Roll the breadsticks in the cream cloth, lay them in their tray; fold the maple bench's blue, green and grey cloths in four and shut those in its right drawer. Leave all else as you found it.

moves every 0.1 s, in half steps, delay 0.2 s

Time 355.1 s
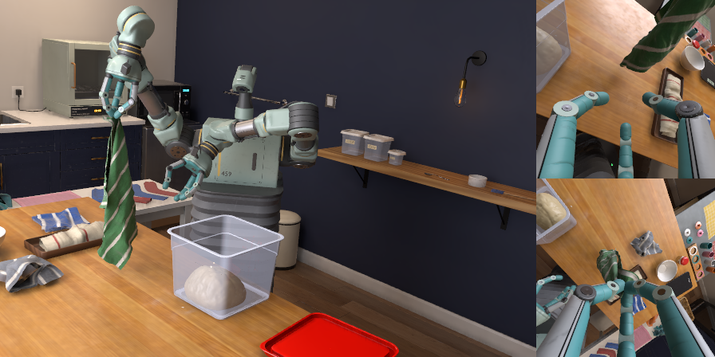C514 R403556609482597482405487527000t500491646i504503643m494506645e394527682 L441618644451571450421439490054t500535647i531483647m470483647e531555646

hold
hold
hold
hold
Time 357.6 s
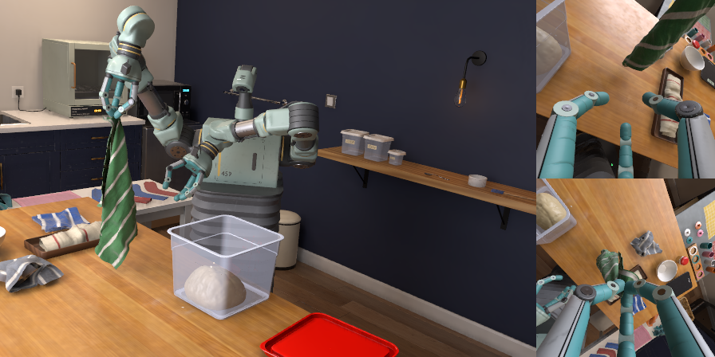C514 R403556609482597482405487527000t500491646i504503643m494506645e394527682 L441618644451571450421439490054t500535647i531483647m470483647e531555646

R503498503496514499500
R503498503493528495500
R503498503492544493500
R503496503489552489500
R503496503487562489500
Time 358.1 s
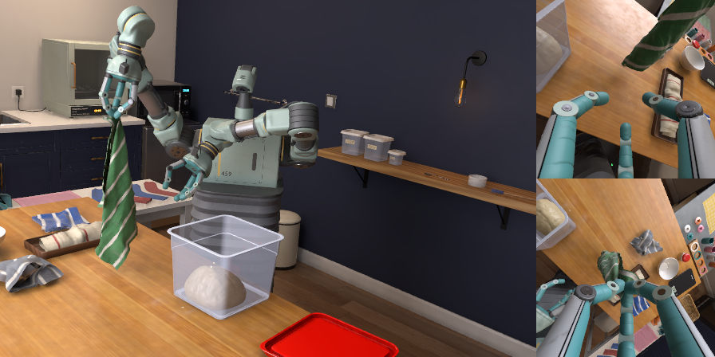C514 R403556609482597482408490538000t500491646i504503643m494506645e394527682 L441618644451571450421439490054t500535647i531483647m470483647e531555646

R503496503485568488500
R503498503486574486500
R503498503486580486500
R503498503484584485500
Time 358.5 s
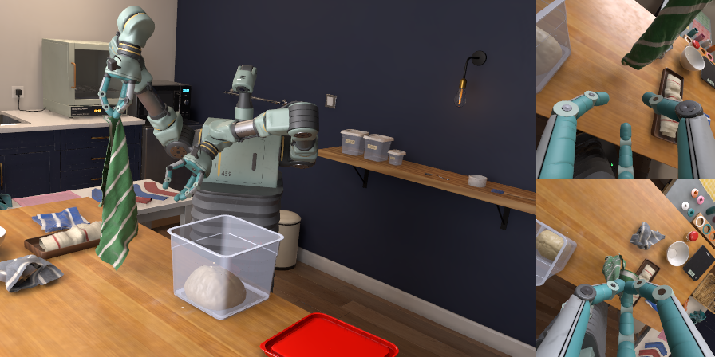C514 R403556609482597482427499569000t500491646i505503643m494506644e393528682 L441618644451571450421439490054t500535647i531483647m470483647e531555646

R503496503483588484500
R503496503483592484500
R503496503481594482500
R503498503481596482500
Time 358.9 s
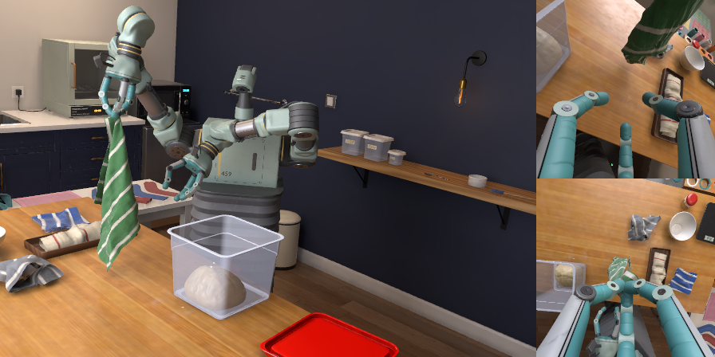C514 R403556609482597482468512594000t500491646i505503643m494506644e393528681 L441618644451571450421439490054t500535647i531483647m470483647e531555646

R503498503481598482500
R503498503481600482500
R503496503481602482500
R503496503481602482500
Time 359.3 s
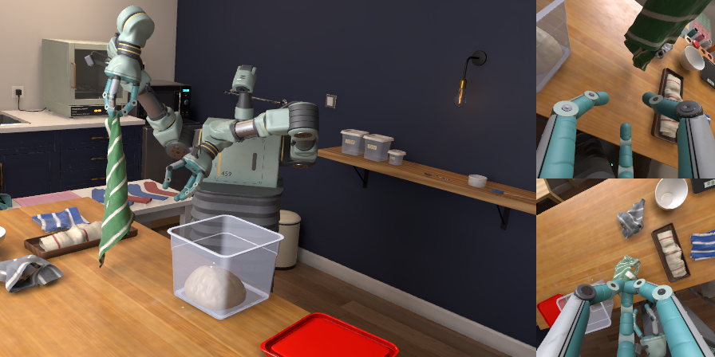C514 R403556609482597482522522595000t500491646i505502643m494506644e392529680 L441618644451571450421439490054t500535647i531483647m470483647e531555646

R503496503481602484500e495514485
R503498503481602482500
R503498503480600481500
R503498503480600481500 L501498503
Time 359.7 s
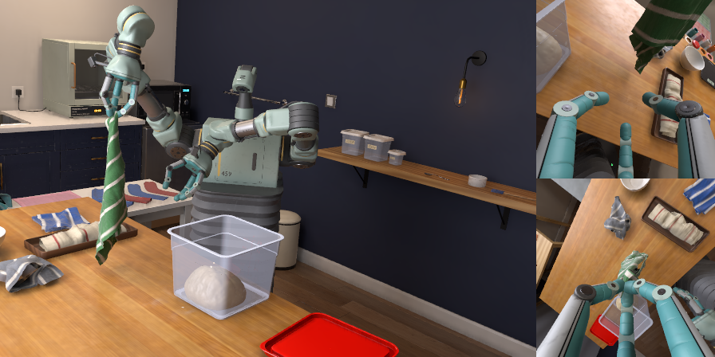C514 R403556609482597482571525566000t500491646i505502643m494506644e391531679 L441618644451571450421439490054t500535647i531483647m470483647e531555646

R503498503481598484500
R503498503483596484500
R503496503483594484500
R503496503483590483500
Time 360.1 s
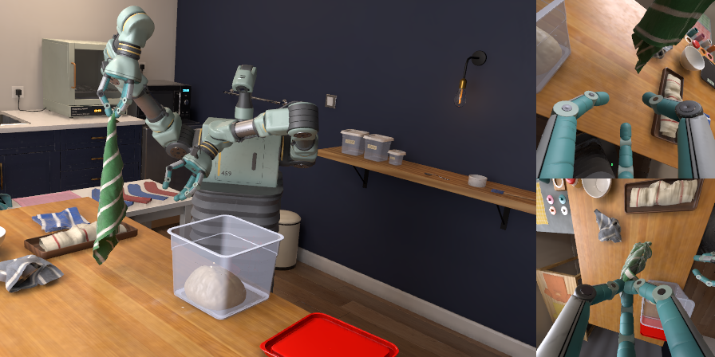C514 R403556609482597482596521516000t500491646i505502643m494506644e390532678 L441618644451571450421439490054t500535647i531483647m470483647e531555646

R503496503483586484500
R503498503484582485500
R503498503484578485500
R503498503486572486500
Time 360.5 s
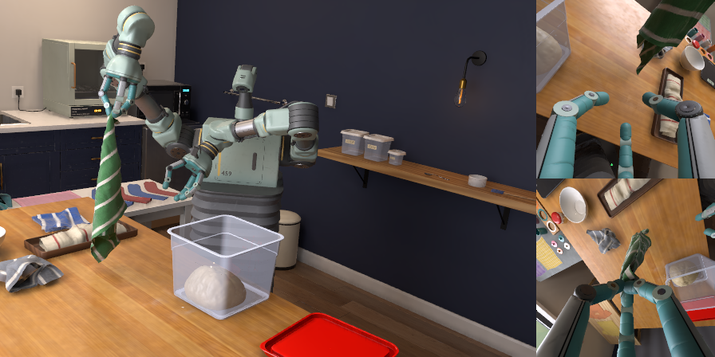C514 R403556609482597482594512467000t500491646i505502643m494506644e389533677 L441618644451571450421439490054t500535647i531483647m470483647e531555646

R503496503487566489500e504504495
R503496503489558489500
R503496503490548492500e509496499
R503496503493532495500
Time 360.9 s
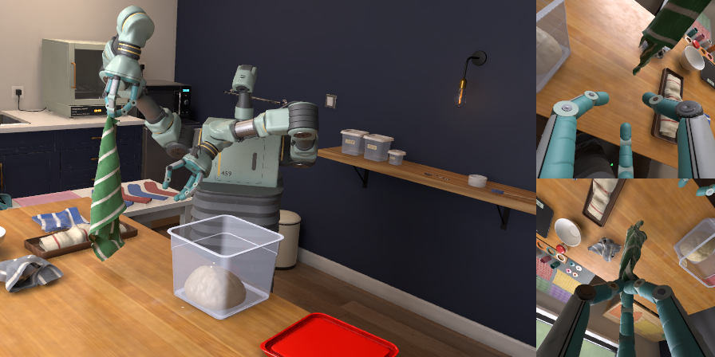C514 R403556609482597482575502434000t500491646i505502643m495506644e389534676 L441618644451571450421439490054t500535647i531483647m470483647e531555646

hold
R503496503498508499500
hold
hold
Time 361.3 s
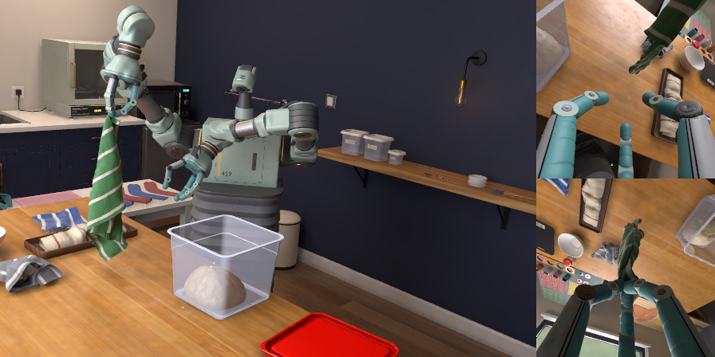C514 R403556609482597482565498424000t500491646i505502643m495506644e390533677 L441618644451571450421439490054t500535647i531483647m470483647e531555646

hold
R503498503498502499500 L498494499496502499500t500499500i499500500
R503498503498506499500 L493490497491504496500i498501500m502501500
R503498503498510499500 L485486494483508493500i499500500m501500500
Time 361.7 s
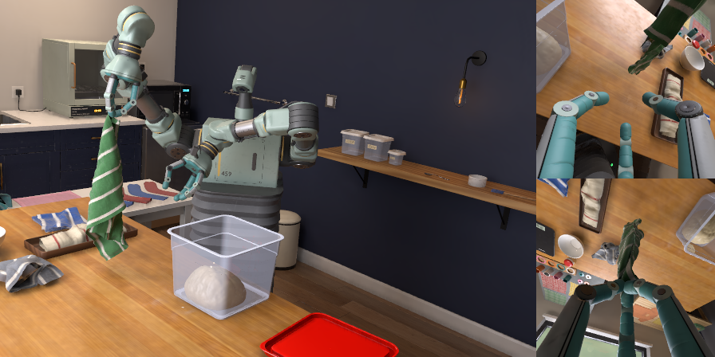C514 R403556609482597482564498423000t500491646i505502643m495506644e390533677 L441618644451571450421439491054t500535647i531483647m470483647e531555646

R503498503497514497500 L482482491477510493500t500499500i499501500
R503498503497518497500 L477480489473510492500m501500500
R503496503495520496500 L475478486471510491500i499501500m501501500
R503496503495520496500 L472476484470512488500t500499500
